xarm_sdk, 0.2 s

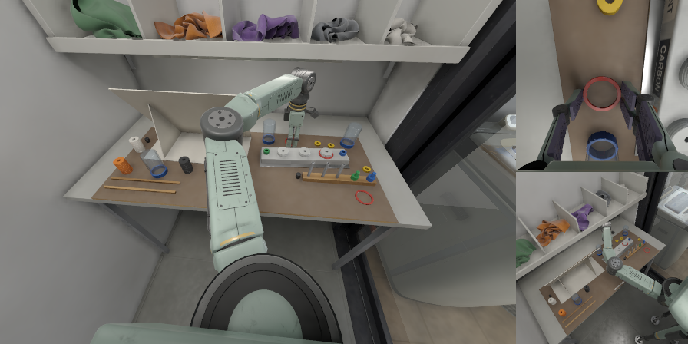R 858 -92 826, 0 0 -100, -100 0 0, 57. Base. Head 5 49. Camera 233 6 1305, 66 5 -75, 8 -100 0
arm.set_servo_cartesian([858.0, -92.0, 826.3, 180.0, -0.1, -90.1])
arm.set_gripper_position(403)
base.move(0.0, 0.0, 0.0)
head.move(4.7, 48.8)

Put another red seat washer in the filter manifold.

arm.set_servo_cartesian([858.1, -92.1, 825.0, 180.0, -0.1, -90.0])
arm.set_gripper_position(364)
base.move(0.3, 0.2, 0.0)
